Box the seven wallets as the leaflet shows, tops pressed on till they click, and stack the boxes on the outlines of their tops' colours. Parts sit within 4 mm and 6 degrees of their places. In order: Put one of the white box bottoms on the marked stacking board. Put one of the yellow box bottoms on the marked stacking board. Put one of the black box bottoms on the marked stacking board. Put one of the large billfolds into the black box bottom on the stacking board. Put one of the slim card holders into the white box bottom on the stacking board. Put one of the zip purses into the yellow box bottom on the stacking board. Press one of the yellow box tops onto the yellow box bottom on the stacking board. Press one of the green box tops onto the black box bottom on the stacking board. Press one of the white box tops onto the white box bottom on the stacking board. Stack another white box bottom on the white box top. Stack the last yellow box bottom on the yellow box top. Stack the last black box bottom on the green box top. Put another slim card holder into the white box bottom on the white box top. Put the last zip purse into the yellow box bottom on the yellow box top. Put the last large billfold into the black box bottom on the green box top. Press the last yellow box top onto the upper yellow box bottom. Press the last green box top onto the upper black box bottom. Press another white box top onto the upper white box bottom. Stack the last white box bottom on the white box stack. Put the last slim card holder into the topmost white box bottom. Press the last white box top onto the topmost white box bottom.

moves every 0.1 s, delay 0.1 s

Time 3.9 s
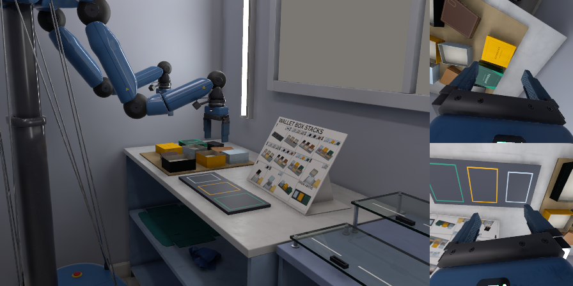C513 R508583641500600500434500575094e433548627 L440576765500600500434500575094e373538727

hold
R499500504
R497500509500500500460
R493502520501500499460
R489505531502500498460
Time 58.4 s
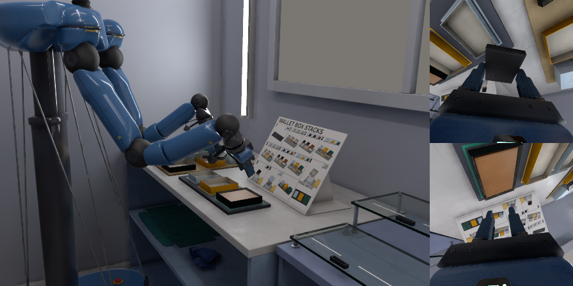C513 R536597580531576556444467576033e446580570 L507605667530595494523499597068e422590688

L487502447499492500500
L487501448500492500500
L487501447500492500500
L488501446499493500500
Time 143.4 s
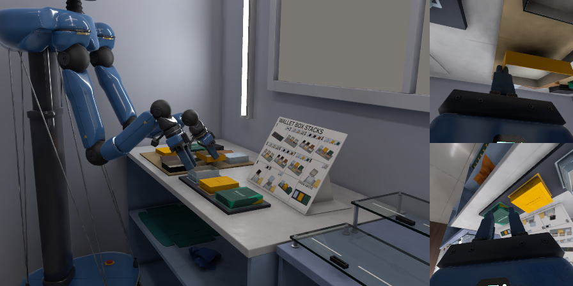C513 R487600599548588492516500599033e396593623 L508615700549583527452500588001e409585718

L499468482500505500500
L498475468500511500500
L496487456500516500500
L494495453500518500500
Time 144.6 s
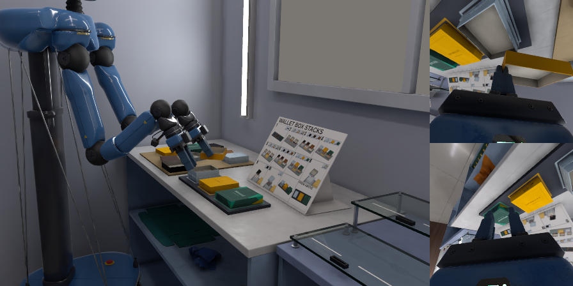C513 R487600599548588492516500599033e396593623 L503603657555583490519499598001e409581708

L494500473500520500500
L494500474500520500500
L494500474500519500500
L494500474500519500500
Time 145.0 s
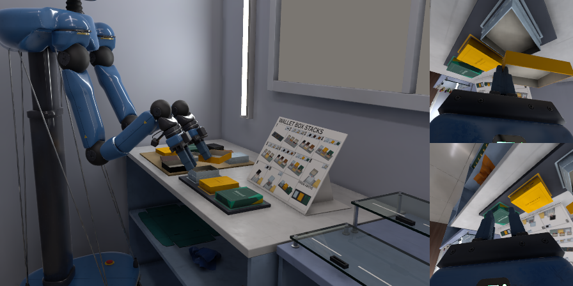C513 R487600599548588492516500599033e396593623 L500604645550583474547499588001e410580706

L495498473499519500500
L496499473500519501500
L496500472500519500500
L497501469499519500500
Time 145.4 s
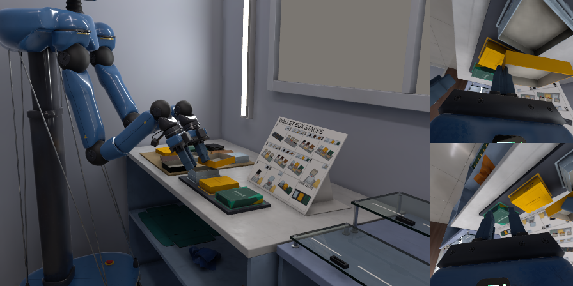C513 R487600599548588492516500599033e396593623 L499603633540583461571499571001e414577703

L498502467500518500500
L499506466500516500500
L499512468500513500500
L499516480500508500500
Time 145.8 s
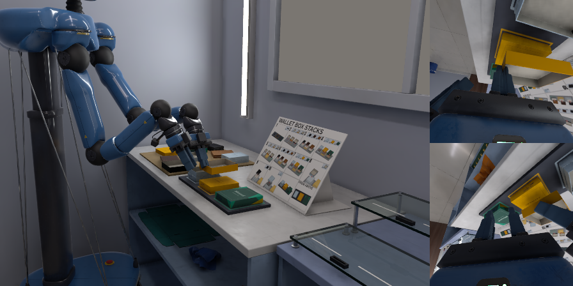C513 R487600599548588492516500599033e396593623 L498606619528583452586500550001e419570697

L500516493
L500511499
L500504500
hold
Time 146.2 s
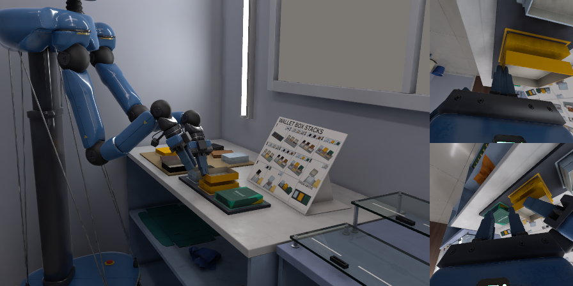C513 R487600599548588492516500599033e396593623 L498612615526583451589500546001e421567695

hold
L500502501499500500500
L499504502
L499505502499500500500
L500506501
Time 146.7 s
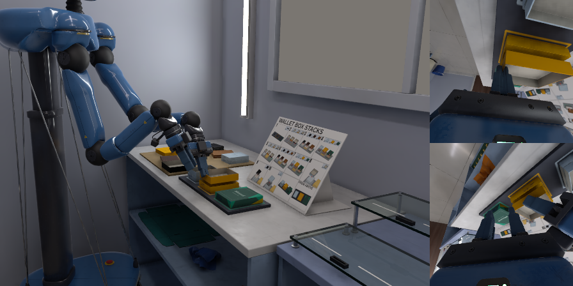C513 R487600599548588492516500599033e396593623 L498613615526583450589500546001e421567695

L500506501
L500503500500500500515
hold
hold
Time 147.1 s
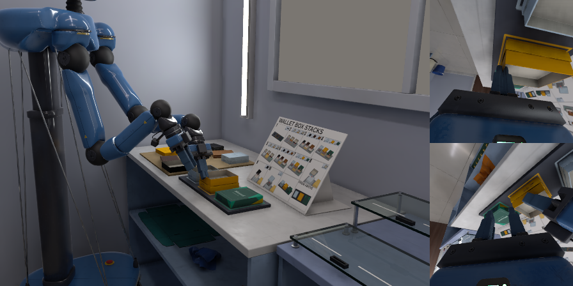C513 R487600599548588492516500599033e396593623 L498615615526582450589500546001e421568695

hold
L500500500
hold
hold
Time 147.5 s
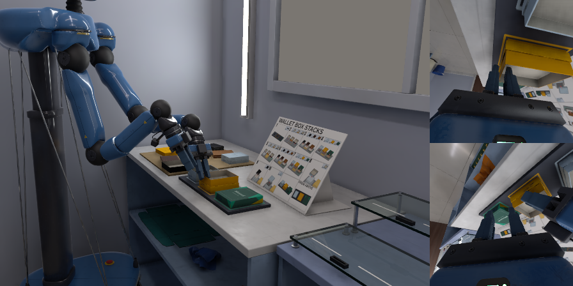C513 R487600599548588492516500599033e396593623 L498615615526582450589500546016e421568695

hold
L500493500
L499485501
L499476508500498500500
R499500501 L499471518500497500500
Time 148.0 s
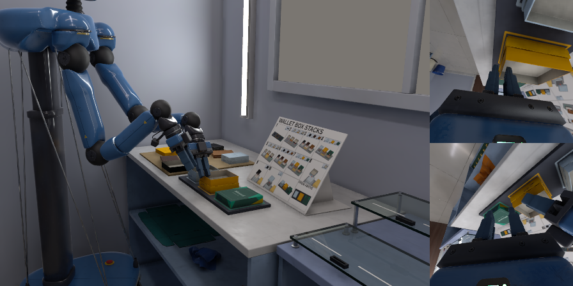C513 R487600599548588492516500599033e396593623 L498612615526582449589500546016e421568695

R498500507500499500500 L499477533500495500500
R497501514500498500491 L498487547501492500500
R494503527500496500500 L497495554501489501500
R492505538500494501500 L497497556501488501500
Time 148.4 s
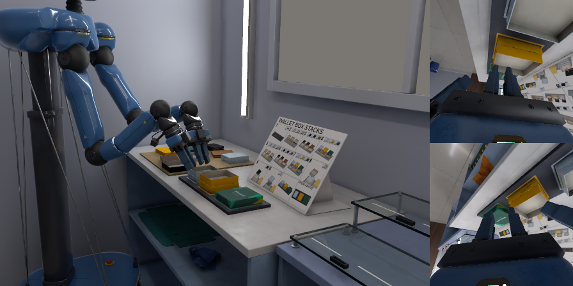C513 R487600602548588493515500599033e395593624 L497603629530582452585500553016e417575703

R490506546500491501500 L498499556501487501500
R489507551500488501500 L498500556501486501500
R488507553501487501500 L498500556502484501500
R488507553501486501500 L497500556502484501500
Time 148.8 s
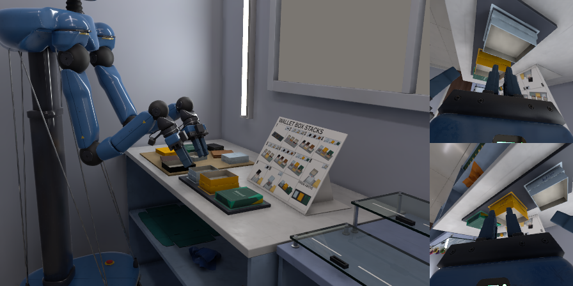C513 R482603621547588499502501600024e388595628 L496602653538583459573501569016e409583714

R488508553500485501500 L497500556501483501500
R488508553500485501500 L498500556501483501500
R488507553501485501500 L498499557501483501500
R488508553501485501500 L498499557501482502500
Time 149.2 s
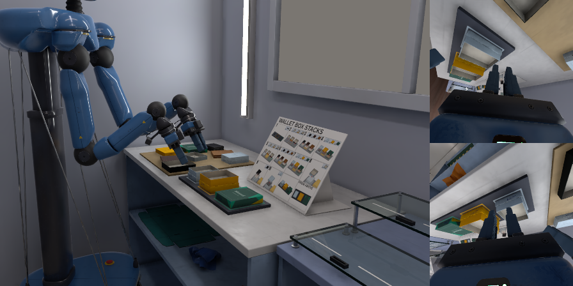C513 R476606644545589508481501598024e382595630 L494601677545584471553500584016e402588723

R488509552500487501500 L497500556502482502500
R489509551500488501500 L497500556502483501500
R490509545501490501500 L497499557501484501500
R492509538501493501500 L496499557501484502500
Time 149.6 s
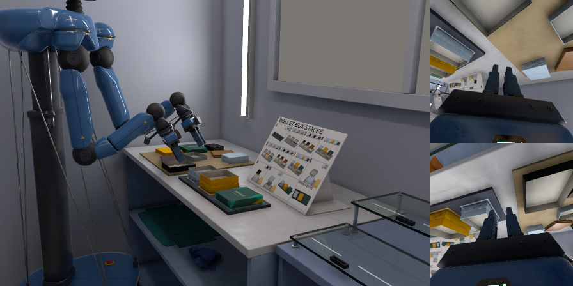C513 R470610666541590516462501592024e380595631 L492601702549586485530500595016e397591729

R495510527500496501500 L496500556501484502500
R497510516500497500500 L497499556501485501500
R498506507 L497499555501487501500
R499502502 L496499553500488501500
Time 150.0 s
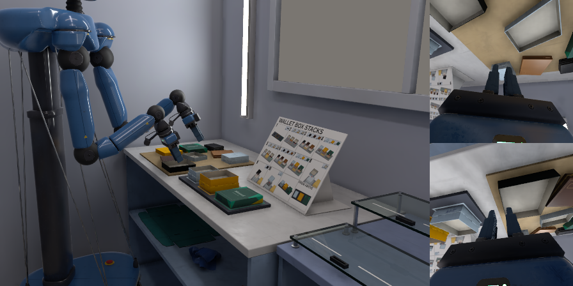C513 R467615679539590519455501589024e381595632 L490600727550587496507500600016e393592735

L496499548500490501500
R500500500 L497499541501492501500
L498499531501495500500
L499499521501497500500
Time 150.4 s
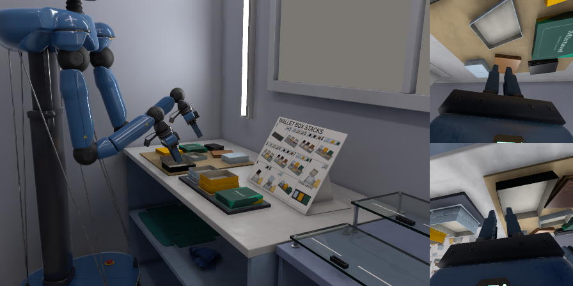C513 R467615679539590520454500589024e381595632 L487600748548588504492500600016e393593739

L499500511
L500500504500499500500
hold
L500499500
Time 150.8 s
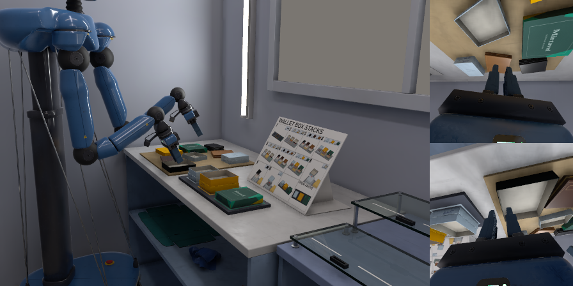C513 R467615679539590520454500589024e381595632 L487600754548588505489500599016e393593740

hold
hold
R500505501
R499511501
R499516500
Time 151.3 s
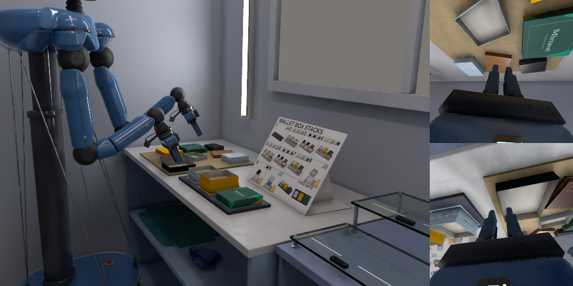C513 R467617680539590520454500589024e380595632 L487600754548587506489500599016e393593740

R500518500
R500514500501499500500
R499509500
R500504500500500500500
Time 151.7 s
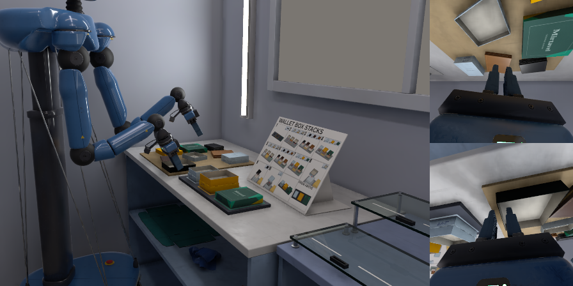C513 R467624679539590521454500589024e378595630 L487600754548587506489500599016e393593740

hold
R500499500
R499499500500500500477
hold
R500500500
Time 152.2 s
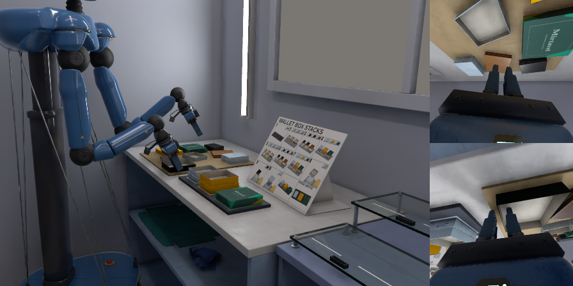C513 R467624680539590520454500589024e378595630 L487600754548587506489500599016e393593740

hold
hold
hold
R500499500
R500494500
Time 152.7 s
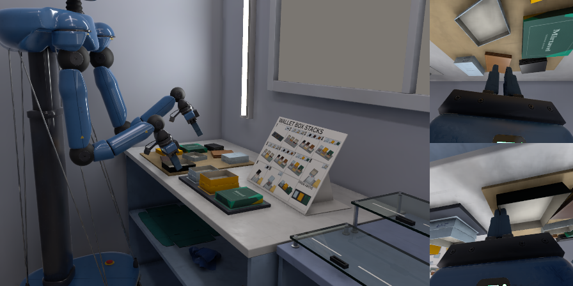C513 R467624680539590520454500589001e378595630 L487600754548587506489500599016e393593740

R500489500
R500486500
R500487500
R500492500
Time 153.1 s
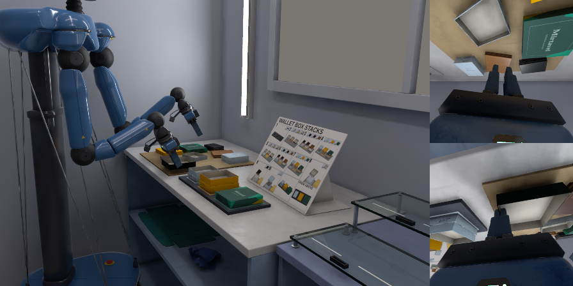C513 R467620680539590520454500589001e379595631 L487600754548587506489500599016e393593740

R500497500
hold
hold
R500493500
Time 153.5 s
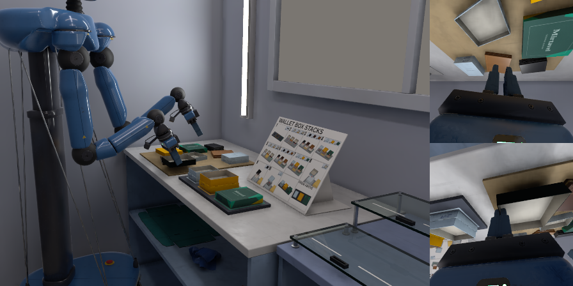C513 R467618680539590520454500589001e380595631 L487600754548587506489500599016e393593740

R500484500
R500471499
R503463495
R512469480
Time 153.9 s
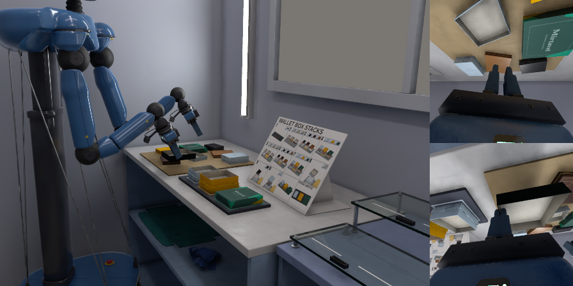C513 R467609679539590521454500589001e382595633 L487600754548587506489500599016e393593740

R521480463
R526490455
R527496453
R526499452
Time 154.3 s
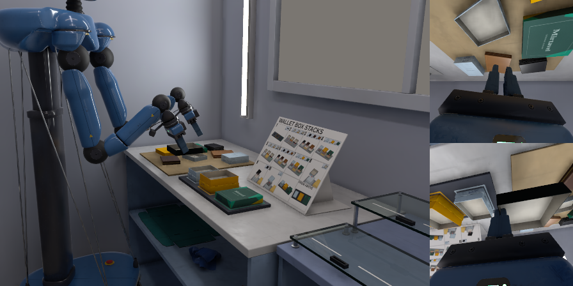C513 R477601664539590521454499589001e390594634 L487600754548587505489500599016e393593740

R527499453
R527500453
R527500453
R527500452
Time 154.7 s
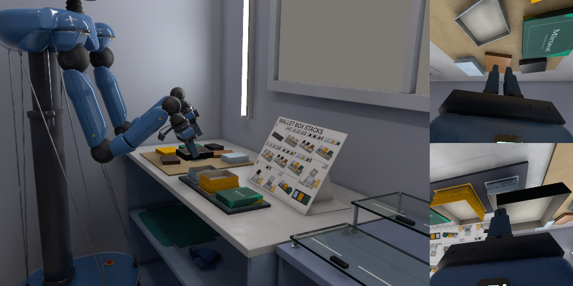C513 R489601643538590521453499589001e398593630 L487600754548587505489500599016e393593740

R527500453
R526499453
R526499453
R527499453
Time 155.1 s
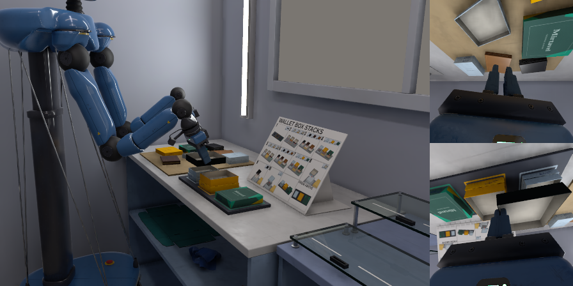C513 R501601622538590521454499589001e409589624 L487600754548587506489500599016e393593740

R527499453
R526499453
R526500453
R527500453
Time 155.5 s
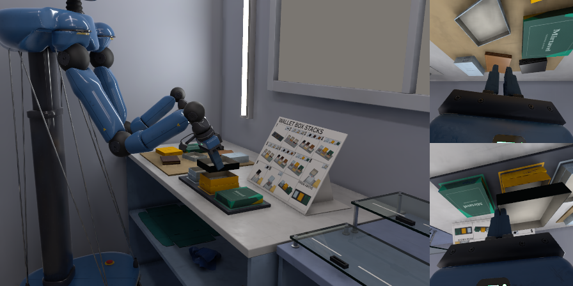C513 R514601602538590521453499589001e421582614 L487600754548587506489500599016e393593740

R527499453
R527501454
R526506456
R520514466
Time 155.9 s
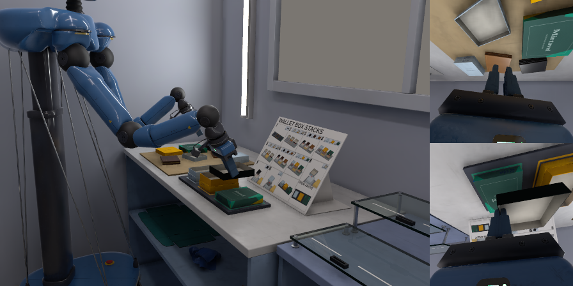C513 R526602582538590521453499588001e432571603 L487600754548587506489500599016e393593740

R513521477
R506523489
R502519498
R500511502
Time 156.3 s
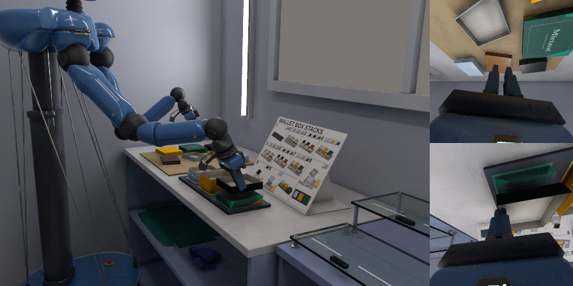C513 R531611573538590521454499589001e438563597 L487600753548587506489500599016e393593740

R500504501
hold
hold
hold
R500503501499500500500
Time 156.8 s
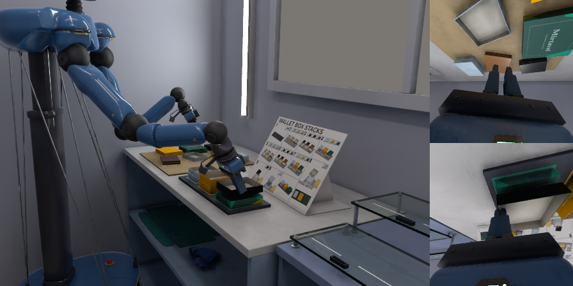C513 R531613573539590521454500589001e437563597 L487600754548587506489500599016e393593740

R500507502
R499507501499500500500
R499505500499500500515
R500503500
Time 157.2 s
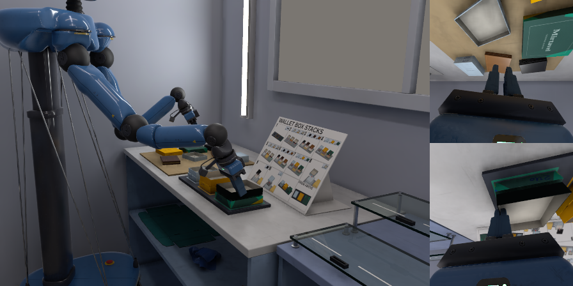C513 R531616573539590519454501589001e437564598 L487600754548587506489500599016e393593740

hold
hold
hold
hold
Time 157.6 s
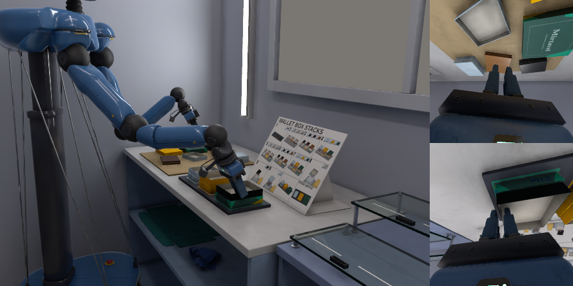C513 R531616574539590519454501589016e437564598 L487600754548587506489500599016e393593740

hold
hold
R500495500 L502501504500502501540
R500490500 L505502509500505501540
R500482500 L509503515500510502540
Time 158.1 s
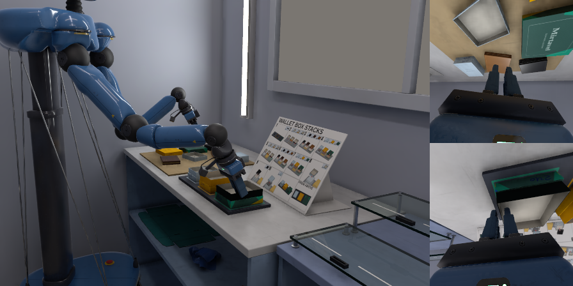C513 R531615573539590519454501589016e437564598 L488600755548588505491500600016e393592741

R500475501 L511505519500514502540
R500472501 L512507519500516503540
R499475500 L511507518501518503540
R500480500 L510506517501519503531
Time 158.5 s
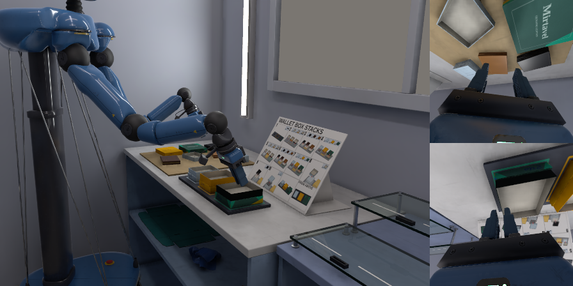C513 R531604574539590519454501589016e438563598 L492603762544590494513500599061e399590745

R500486500 L510506517501518503500
R500493500 L510506517501518503500
R500497500 L509506516501519503500
L509506516502518503500
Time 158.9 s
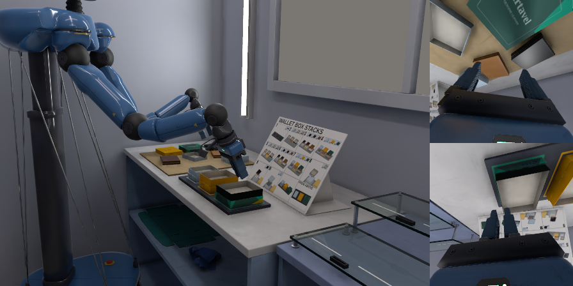C513 R531599574539590519454501589016e438562598 L497606770537592484541500591085e407586751

L509507518502518503500
L509507518502518503500
L510508519503518503500
L510509519503516502500
